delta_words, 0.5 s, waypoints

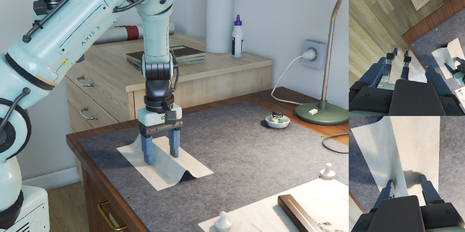R -43 451 879, 0 100 0, 87 0 48, 60. L -295 231 1015, 0 100 0, 96 0 -27, 94. Camera 464, -1 37 93, 100 3 0

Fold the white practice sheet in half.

R down 2 close 20 L right 0
